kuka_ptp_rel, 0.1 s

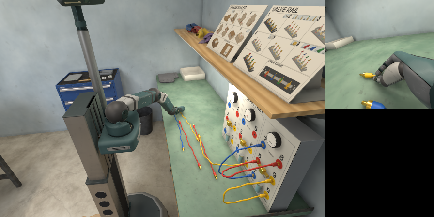R joints -56 94 49 -25 67, 470 670 13, -12 80 -59, 99 15 0, 0, tips 16 38 124, 16 55 125, 6 45 63. Torso joints 780. Base. Camera 264 -769 909, 3 86 -52, 100 -7 -6

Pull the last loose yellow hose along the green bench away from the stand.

PTP_REL {A1 -0.03, A2 0.10, A3 -0.05, A4 -0.06, A5 0.01}
